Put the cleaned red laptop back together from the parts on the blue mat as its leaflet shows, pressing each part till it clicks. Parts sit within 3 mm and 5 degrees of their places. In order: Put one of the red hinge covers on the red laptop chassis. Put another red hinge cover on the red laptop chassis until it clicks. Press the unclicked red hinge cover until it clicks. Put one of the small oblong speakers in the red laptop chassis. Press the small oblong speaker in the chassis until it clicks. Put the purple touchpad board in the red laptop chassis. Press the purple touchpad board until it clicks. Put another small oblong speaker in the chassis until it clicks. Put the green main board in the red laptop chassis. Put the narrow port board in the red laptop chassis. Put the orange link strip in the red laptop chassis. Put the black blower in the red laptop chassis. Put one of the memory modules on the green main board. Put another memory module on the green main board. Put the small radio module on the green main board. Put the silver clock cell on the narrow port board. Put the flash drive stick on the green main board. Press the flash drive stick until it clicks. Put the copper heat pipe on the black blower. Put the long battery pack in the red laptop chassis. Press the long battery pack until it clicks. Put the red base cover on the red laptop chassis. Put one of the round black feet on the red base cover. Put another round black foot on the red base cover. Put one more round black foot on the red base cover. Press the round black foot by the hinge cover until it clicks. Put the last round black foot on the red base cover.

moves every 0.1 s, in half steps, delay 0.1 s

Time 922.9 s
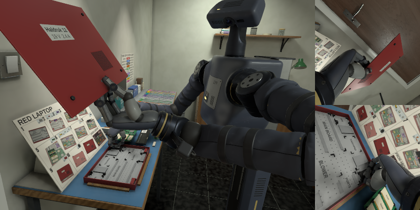C517 R453627471506600502411506455000t517539605i520550606m507544568r490541560l479540555e532595531 L473520346450414509586450505000t516459623i521446625m505449625r488452618l472447608e577530297

R502520501t502516490i502486491 Lt499461476i498522488m500513493r500502499
R503522500t504524483i503480484m500500498r499501499l500500499
Rt505524484i502481486m500500497r499501498l500501498
Ri504480484m500500497r500501497 Li498521489m501512494
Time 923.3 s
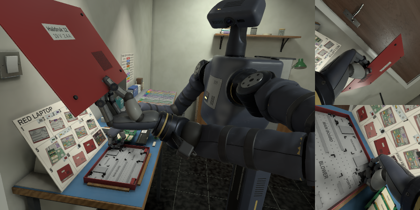C517 R454627470505600502411506455000t516541604i520549606m507544566r490541559l478541554e532595531 L473520346450414509587450505000t515459624i521447625m504449625r488452618l472447608e577530297

Rm500500497r500501497l500501498
Rt506524483i505480483
R501518506t506523484i504481484l500500499 Li498522488
R500500503t504514492i502490491m500500502r500499502l501499501
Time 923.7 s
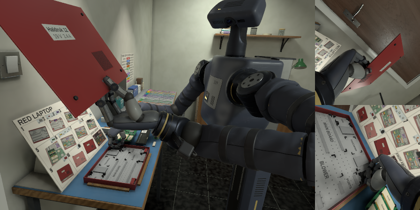C517 R454627470505600502411505455000t516540605i520549606m507544564r490542557l478542552e532595531 L473520346450414509587450505000t515459624i521447625m504449625r488452618l472447608e577530297

R499478502500504500500t502498499i499508499m500500506r500498506l500499503
R491446508499510502500t501483501i498520501r500499505l500499504 Li497521489
R485424523499518502500t501483502i498520502m500500506l500499503
R473424542499532504500t500486502i498513502m500500505r500500502 Li497520490m501512493r501503499
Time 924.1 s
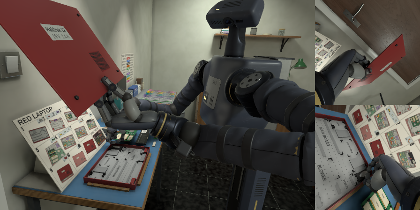C517 R452617473505600501408505462011t517529606i518566607m507544570r490541562l478540556e529593532 L473520346450414509586450505000t515459624i522447624m504449625r488451618l472447608e577531297

R461438558501544506500m500499504r500500502l500500502
R455456566501550506500r500500502
R454474570500554507500r500500502
R454490570501556508500t500501500i500499500r500500502l501500501
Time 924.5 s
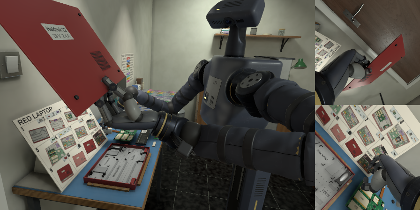C517 R442607486500600499400500498018t517524606i517570608m507543574r490541564l478540557e525592531 L473520346450414509586450505000t515459624i522447625m503449625r488451618l472447608e577530297

R453500572502556507500l501500501
R453516572504554505500
R453532568505552506500l500499501
R459550560505548506500
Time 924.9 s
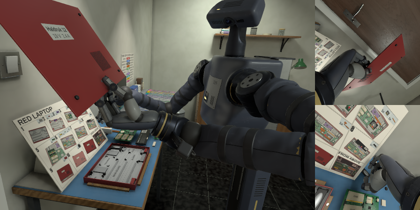C517 R432609500496600501406496534016t517524606i517569608m507543574r490541566l479540558e523592528 L473520346450414509586450505000t515459624i522447625m503449625r488451618l472447608e577530297

R467562550505540506500
R479564531505526504500l501500501
R489558514502512501500
R496544505502504501500
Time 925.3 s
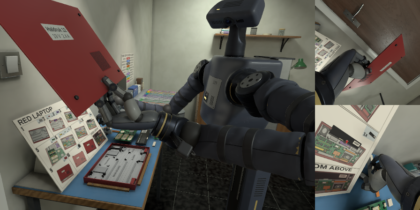C517 R425623509494600505418493557016t517525606i517569608m507543574r490541566l479539560e522594522 L473520346450414509586450505000t515459624i522447625m503449625r488451618l472447608e577530297

R500528503
R502512501
R500504500
hold
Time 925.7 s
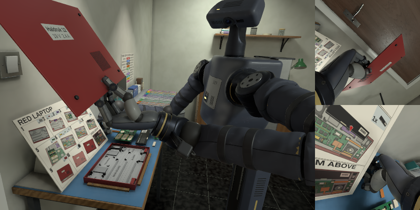C517 R425627510494600505419492558016t517525606i517569608m507543574r490541566l479539560e523595522 L473520346450414509586450505000t515459624i522447625m503449625r488451618l472447608e577530297

hold
hold
R501508498499500502500
R498516499
R500518500
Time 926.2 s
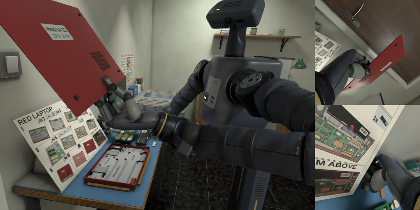C517 R424627509493600505419491557016t517525606i517569608m507543574r490541566l479539560e523595522 L473520346450414509586450505000t515459624i522447625m503449625r488451618l472447608e577530297

R500512500
R500506500
Rr500499500
hold
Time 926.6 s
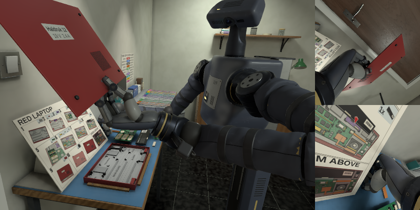C517 R424630509493600505419491557016t517525606i517569608m507543574r490540566l479539560e523596521 L473520346450414509586450505000t515459624i522447625m503449625r488451618l472447608e577530297

Rr500499500
Rt500504500i500496500
Rt500505500i500495500
Ri501495500
Ri501495500
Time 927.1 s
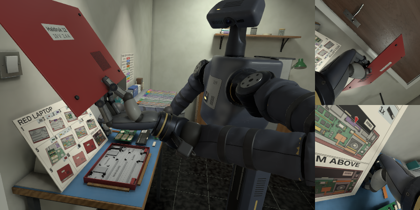C517 R424630509493600505419491557010t517529607i518565608m507543574r490540566l479539560e523596521 L473520346450414509586450505000t515459624i522447625m503449625r488451618l472447608e577530297

Rt501502500i501495500
Ri500495500
Rt500503500i500495500 Lt501461476i497521489r500504498
Rt500503500i501495500
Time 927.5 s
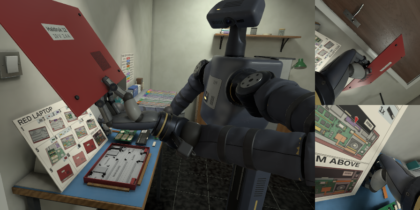C517 R424630509493600505419491557005t518531607i518559608m507543574r490540566l479539560e523596521 L473520346450414509586450505000t515459624i522447625m503449625r488451618l472447608e577530297

Rt500499500i501495500
Ri501495500
Ri500495500
Rt500503499i500499499r500501499l500500499
